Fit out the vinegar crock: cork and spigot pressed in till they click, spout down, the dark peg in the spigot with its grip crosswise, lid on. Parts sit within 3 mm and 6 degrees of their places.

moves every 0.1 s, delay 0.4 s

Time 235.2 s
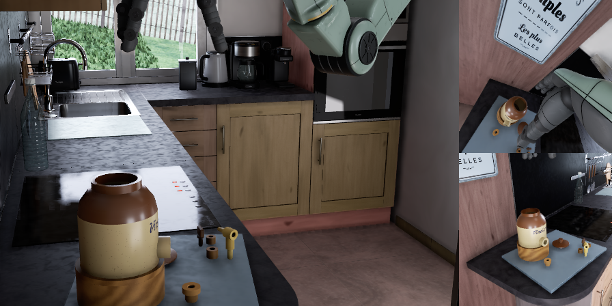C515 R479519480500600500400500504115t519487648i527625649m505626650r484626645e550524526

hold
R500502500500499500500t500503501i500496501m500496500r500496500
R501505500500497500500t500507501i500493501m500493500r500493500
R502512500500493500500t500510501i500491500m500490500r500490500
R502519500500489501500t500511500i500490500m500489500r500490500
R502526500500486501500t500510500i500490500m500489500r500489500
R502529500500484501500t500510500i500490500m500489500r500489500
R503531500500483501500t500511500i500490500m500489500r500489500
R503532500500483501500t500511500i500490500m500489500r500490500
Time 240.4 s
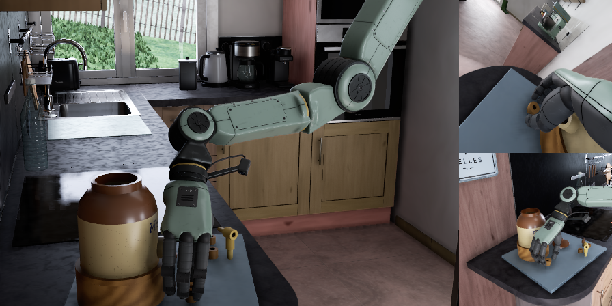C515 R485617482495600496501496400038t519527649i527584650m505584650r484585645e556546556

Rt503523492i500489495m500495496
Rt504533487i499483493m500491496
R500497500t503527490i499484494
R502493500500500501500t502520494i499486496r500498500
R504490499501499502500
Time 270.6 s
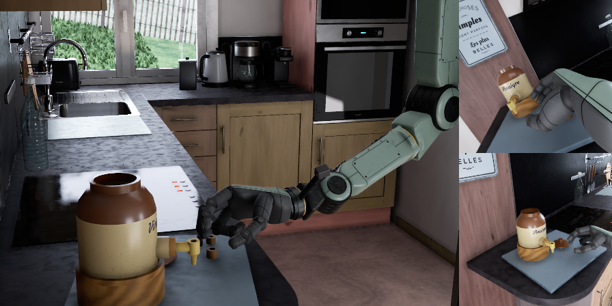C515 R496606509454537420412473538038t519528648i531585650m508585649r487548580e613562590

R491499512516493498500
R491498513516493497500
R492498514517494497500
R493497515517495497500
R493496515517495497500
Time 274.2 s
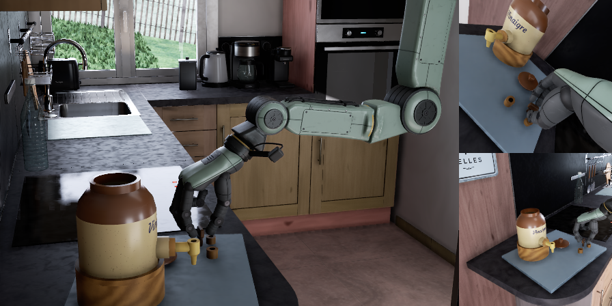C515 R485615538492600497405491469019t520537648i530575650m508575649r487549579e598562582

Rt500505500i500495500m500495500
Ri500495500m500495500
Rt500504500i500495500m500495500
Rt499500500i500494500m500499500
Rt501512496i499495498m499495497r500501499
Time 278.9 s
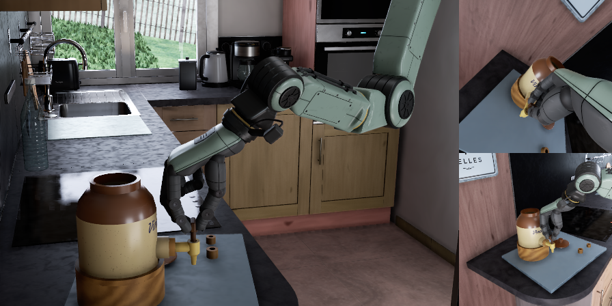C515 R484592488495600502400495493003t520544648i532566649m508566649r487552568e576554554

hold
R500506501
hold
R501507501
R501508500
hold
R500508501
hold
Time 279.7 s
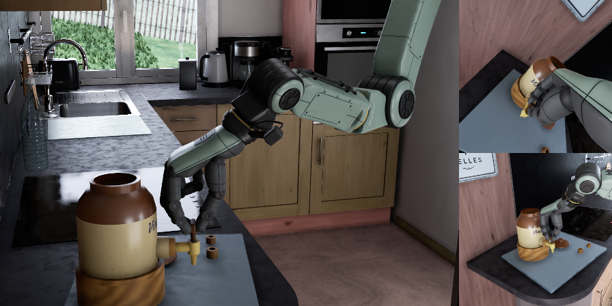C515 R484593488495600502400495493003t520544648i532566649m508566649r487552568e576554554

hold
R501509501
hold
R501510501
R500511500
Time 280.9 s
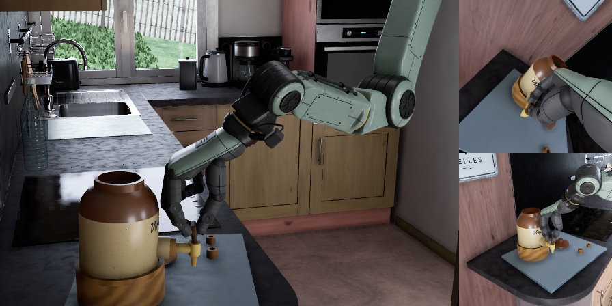C515 R485594487495600501400495493003t520544648i532566649m508566649r487552568e576554554

R500508500501512499500
R500509500501515500500
R500509501501517500500t504530487i496485493m499486493
R500508501500518499500
R500508501500518499500
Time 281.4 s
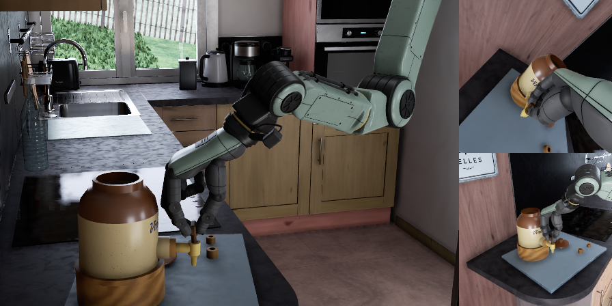C515 R485594488494600501400495498003t520545648i532566649m508566649r487552568e576553553

R500508500501517500500
R500508500501514500500
R500507500501510499500
hold
hold
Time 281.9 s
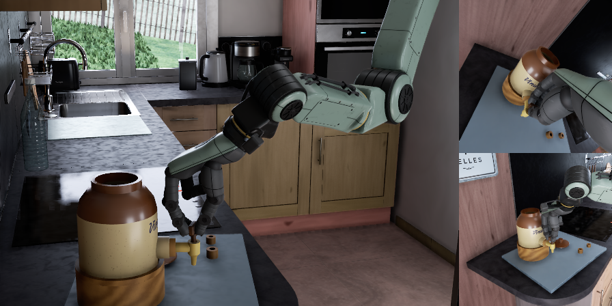C515 R484594488496600503405495530003t519545648i531566649m509567649r487552568e572549546

R501507501500501500500
hold
Rt506530487i497486494m497484492
hold
R500507501500503499500
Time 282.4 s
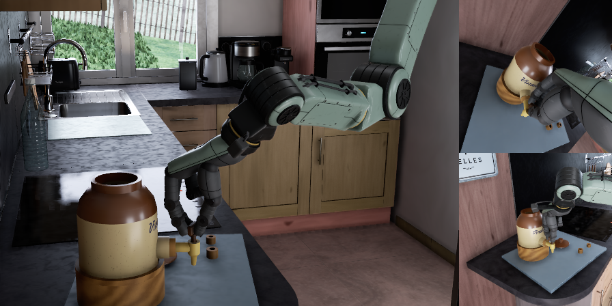C515 R484594488496600504410495544003t519545648i531566649m509567649r487552568e570547542

R500507501500507499500
R500508501501511499500
R501508500501515500500
R501508500500516500500
R500508501500516499500
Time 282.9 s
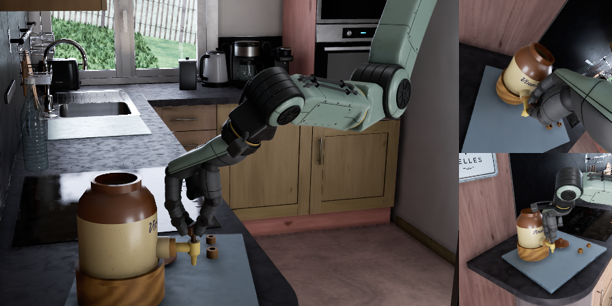C515 R484594488496600504411495545003t519545648i531566649m507567649r487552568e570546541

R500508501501517499500
R501508501501517499500
R501508501500516499500
R500509501500516499500
R501509500500517499500
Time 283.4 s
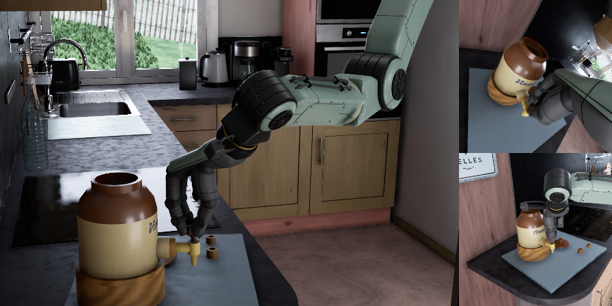C515 R484594487497600504424495565003t519545648i531566649m507567649r487552568e565540535

R501509500501516499500
R500508500501513499500
R500507501500509500500
R500507501500505500500
hold
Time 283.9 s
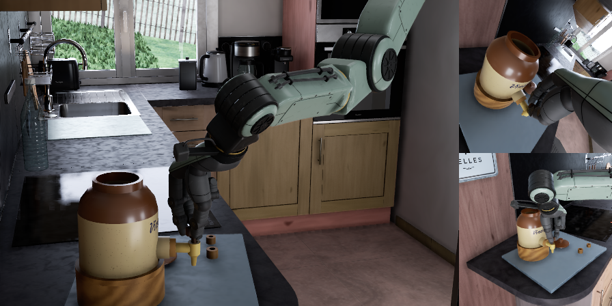C515 R485595488499600505450495587003t519545648i531566649m507567649r487552568e558530526

hold
R500505501
R499504501
R499502501
R499500500
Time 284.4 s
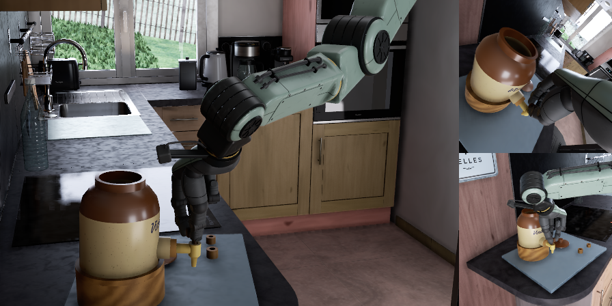C515 R485595487500600506463495593003t519545648i531566649m507567649r487552568e554523522

R499500500
R500500500t507530487i496484493
hold
hold
R501501500500499500500t503515495i499492497m500492497
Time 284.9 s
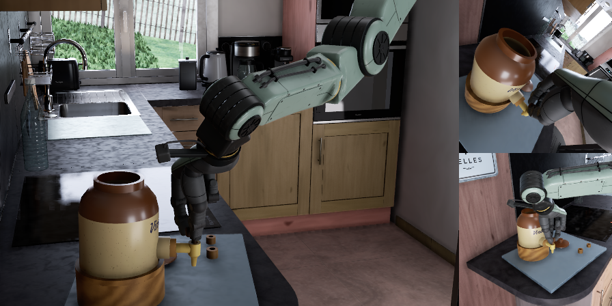C515 R485595487500600506463495593003t519545648i531566649m507567649r487552568e554524522

Rt500499500i501500500m500499500
R501500501501497502500m500501500
R501499501502496503500i500501500
R501499500502497502500t500500499m500501500
R500499500i500501500m500501500
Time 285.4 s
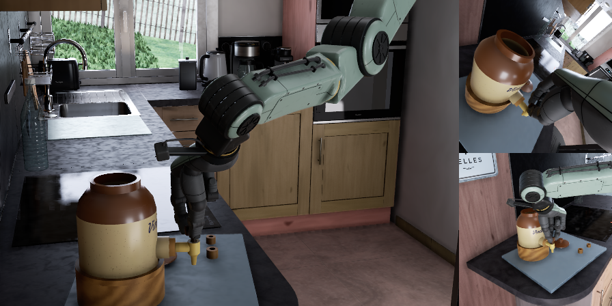C515 R484594487500600506463495593003t519545648i530567649m507567649r487552568e554524522

Rt500497500i500504500m500504500
Rt500497500i500504499
Rt500499501i500498500m501499500r500496512
R500500500500501500500t500503501m501496501
R500500499500502500500i500497501r500498510
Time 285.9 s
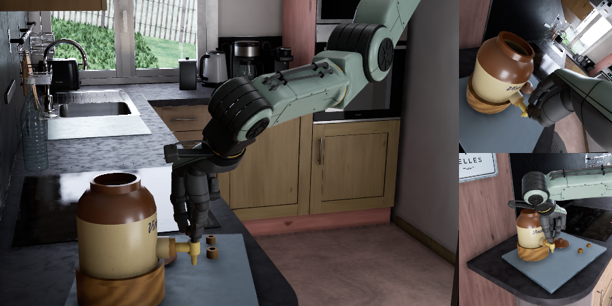C515 R485594488497600508458492591008t520542648i531569650m507569650r487552568e556527523

Rt500505500i500496500m501495500
Rt500506500m501497499
Rt501507498i499497499m500496498
Rt502518493i498492496m499491495r500500497
Rt504529487i497486494m498486492r500500496
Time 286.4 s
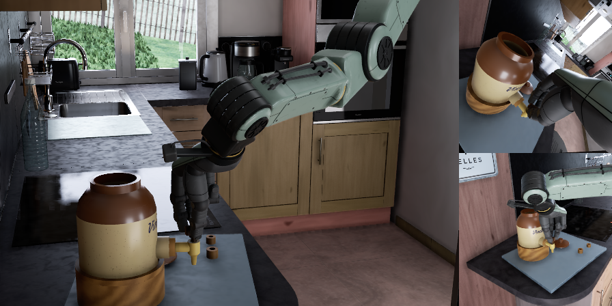C515 R484594488497600508460492591009t519541649i531569650m508569650r487548578e556526523

Rt504531486i497485494m498484492
R500501500i496485494r500500496
R500502500500498500500
R500503501500494500500r500500497
R501504501500490500500t505530487i498484494r500501497
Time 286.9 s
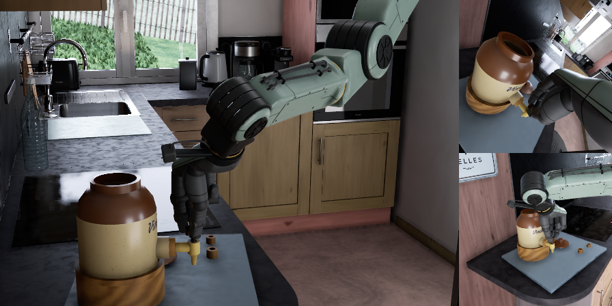C515 R484594488498600508460492591004t519544648i531567650m508567650r487548577e555525523

R501505500500486500500
R501505500500483500500t504530487r500501497
R501506501500482499500
R501506501500482499500i497483493m501487493r500501497
R501506501500482500500
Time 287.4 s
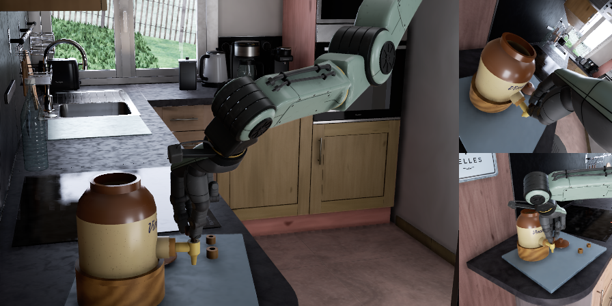C515 R484594487496600508453492588003t519545648i529568650m506566650r487549572e558529525

R501506501500482500500
R501506501500482500500t502530487r500501499
R500506501500482500500
R500506501501482500500
R501506501501482500500
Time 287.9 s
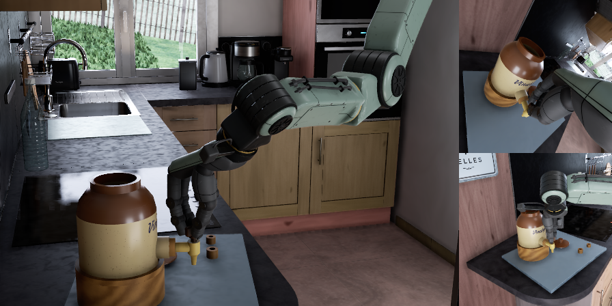C515 R484594487494600506427492568003t520545648i531568650m508565649r487550568e566540534

R501506501500484500500
R500506501500488500500
R500506501500493500500
hold
R500506501500499499500
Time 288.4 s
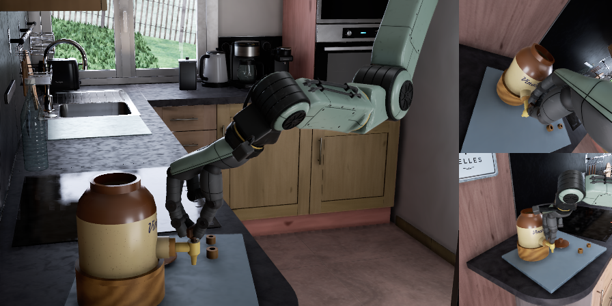C515 R484595487493600504410492543003t521545648i531568650m509565649r487551567e572548543

hold
hold
R500506501500496500500
R500507501500492500500
R501507501501488499500
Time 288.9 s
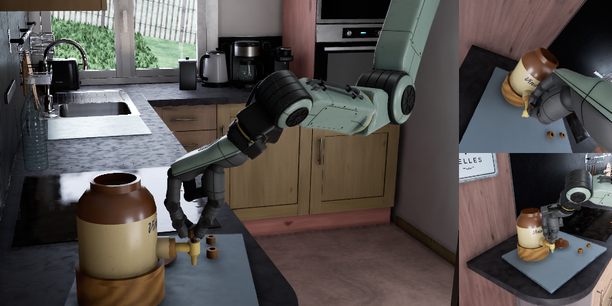C515 R485595487492600503405491529003t520545648i531568650m509565649r487551567e574550547

R501508501501485499500
R500508502500483500500
R500508502500482500500
R501508502500483499500
R500508502500483499500
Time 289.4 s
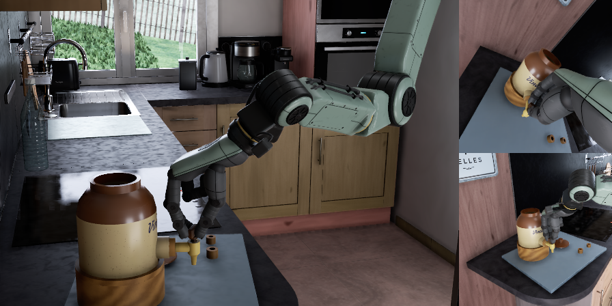C515 R485595487492600502402492519003t521545648i531568650m509565649r487551567e575552549

R500508502500482500500t501530487m498488494
R500508502501482500500
R500509502501483499500
R500509502500483499500
R500509502500482499500
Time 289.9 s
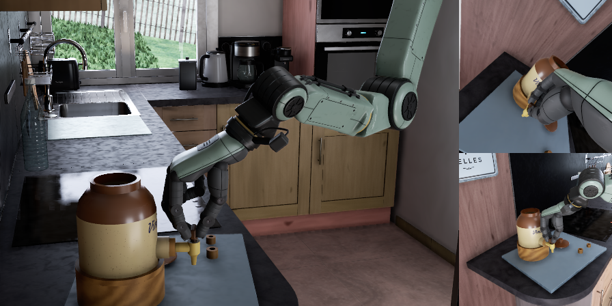C515 R485595487492600499401491487003t521545648i531568650m509565649r487551567e578555557

R500509502501483500500
R500509502501487500500
R499509502500490499500
hold
hold
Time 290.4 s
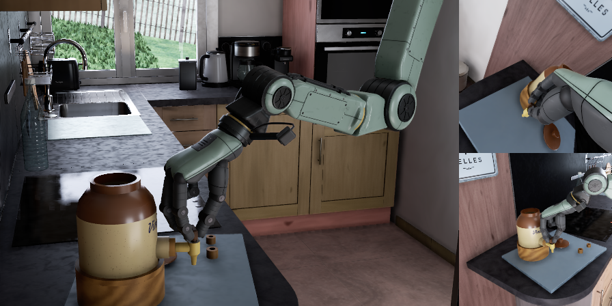C515 R485595487492600496409491458003t520545648i531568650m508565649r487551567e578556562

hold
R500508501501503500500
R500508501501506500500
R500508501501511499500
R500509502501515499500
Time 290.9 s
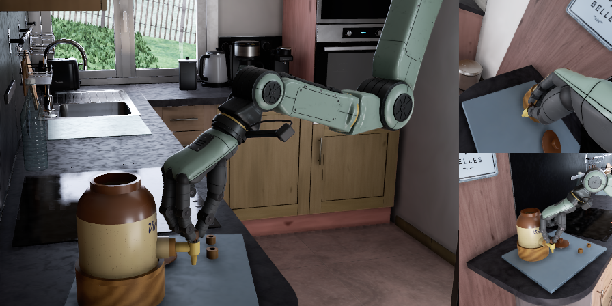C515 R485595487493600495419491443003t520545648i531567650m508566649r487551567e578557563

R499509502501516499500
R500509502501516500500
R500509501501517500500
R499509502501517499500t503530487i497486494m499484492
R499509502501517499500
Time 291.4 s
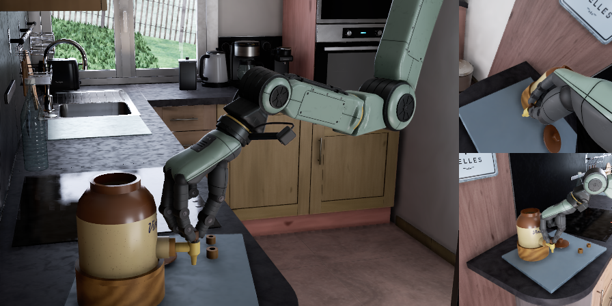C515 R485596487492600496411491456003t518545648i531566650m508567650r487551567e579557562

R500509502501516499500
R500509502501513499500
R500509502501509500500
R500509502501505500500
Rt505530487m499483492
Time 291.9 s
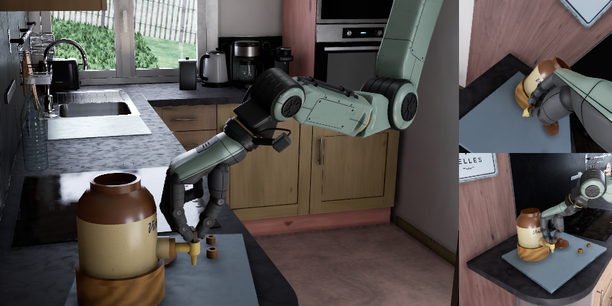C515 R485596487491600499401491485003t517545648i531565649m508568650r487551567e578555557

hold
hold
R500509502501502499500
R500509502501504499500
R500509502501505499500
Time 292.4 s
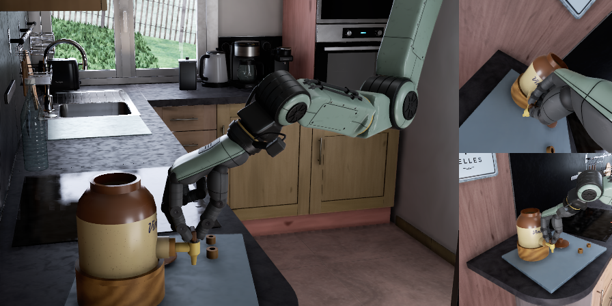C515 R485596487491600500400491499003t517545648i531565649m508569650r487551567e578554554

R500509502500507499500t506530487
R500509502500506499500
R500508502501504499500
R500508502501503499500
hold
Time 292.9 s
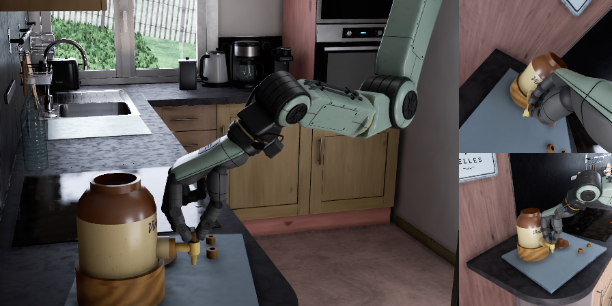C515 R485596487491600500400491504003t517545648i531565649m509568650r487551567e577554553

hold
R500507502501498499500
R500505502501496499500
R500503502501496500500
R500502501500496500500
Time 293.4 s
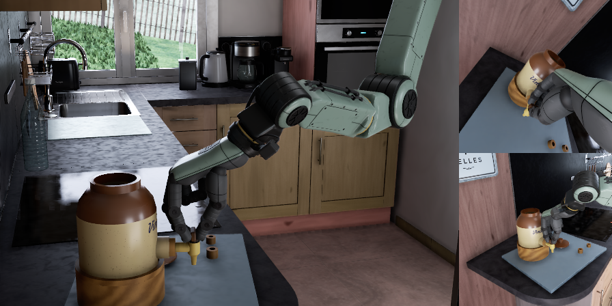C515 R485596487491600501401491510003t517545648i531565649m509569650r487551567e576553552

Rt507530487m498482491
hold
R500502501
hold
Rt505523491i498490496m500487494
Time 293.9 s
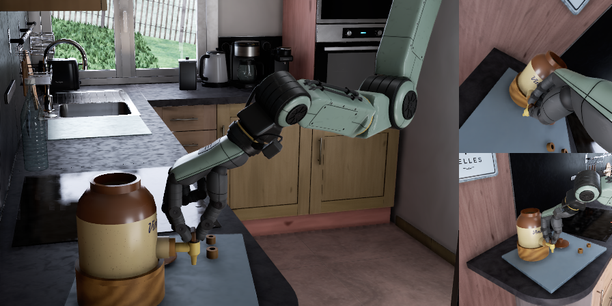C515 R485596487491600501400491504003t518545648i531565649m509568650r487551567e577554553

R500501501t502508498i499496499m500495498
R500500501t500499500i500501500m499500500
Rm499501500
hold
Rt500500499i500501500m500501500
Rt500498500i500503500m500503500
Rt500493500i500508500m500507499r500499503
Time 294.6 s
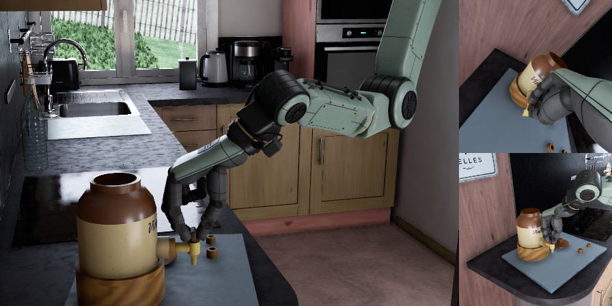C515 R485596487492600500400492504005t518543648i531567650m508569651r487551567e577554553

Rt501493500r500497507
Rt501496500m501503499r500498509
hold
R500499500t501497500i500504500m501503500r500500505
R500497500t500493500i500507500m500507500
R501493500t500490500i500510500m500510500r500500502
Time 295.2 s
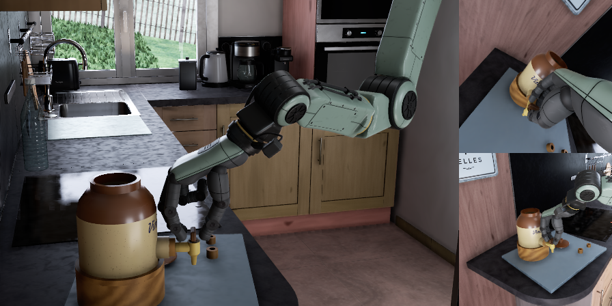C515 R485596488492600501400492504020t519536648i531575650m507576650r487549572e577554554

R503490502t500489500i500511500m500511500r500500501
R505486507500501500500
R505485513500502501500
R502489521499502501500
R499496529498503501500
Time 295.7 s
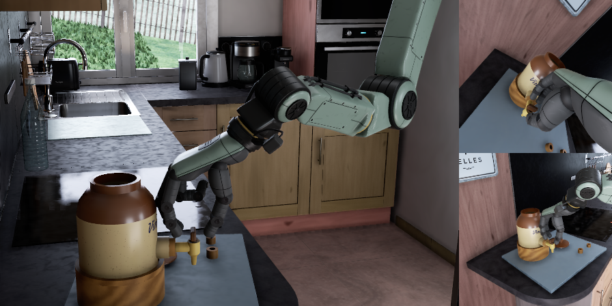C515 R485594488492600500400492504037t519528648i531584650m508584650r487549579e577554553

R494505533498503500500
R488512534499502499500
R482517532499501497500
R476520528500499496500
R471521525501498496500
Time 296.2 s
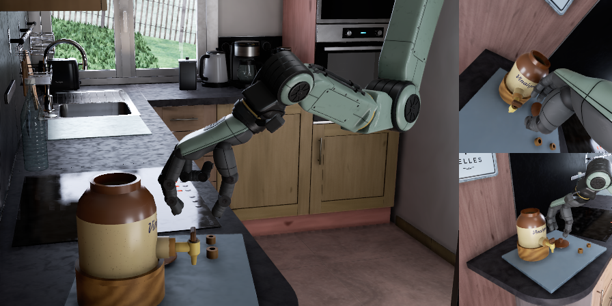C515 R486589498490599499401490508049t519522648i531590650m508590650r487549579e580556559

R469520523501497497500
R472516520501497497500
R478513516501497498500
R484509510501498499500
R491506506
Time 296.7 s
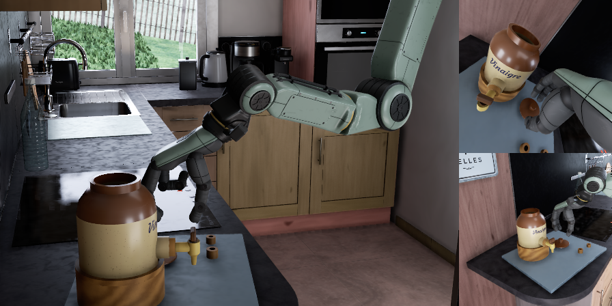C515 R475598513496600498400496507049t519522648i531590650m508590650r487549579e577557565

R496502503
hold
hold
hold
hold
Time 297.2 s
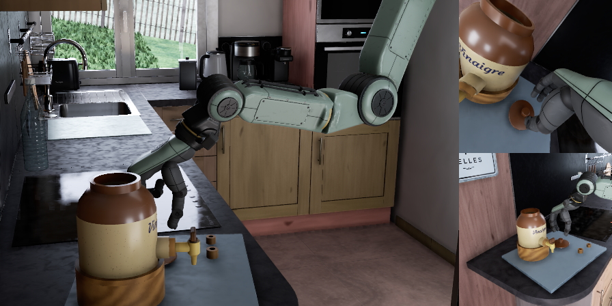C515 R464605520500600500400500503049t519522648i531590650m508590650r487549579e570554565

R500503500t500502500i499498500m500498500
R500508500t500505500i499496500m500495500
R500514500i500496500
R500518500i500496500m500495500
R500519500t500503500i500496500
R500516500t500501500i500499500m500499500
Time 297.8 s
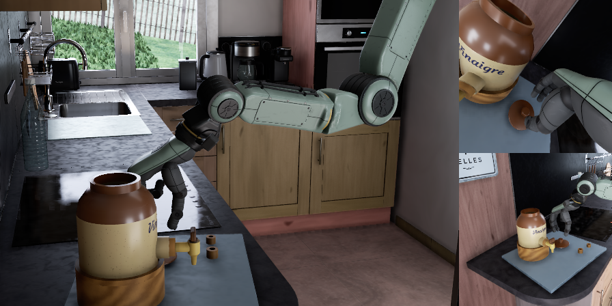C515 R464605521500600500400500503048t519523648i531590650m508590650r487549579e570555565

R500510500500500500500t501511498i500496499m500495498r500500498
R500505500t500500501i500499500m500499500r500500501
Rt500502500i500499500m500499500r500500501
R500501500t500508499i499495500m500496500r500500498
Rt500498501i500501501m500501501r500499500
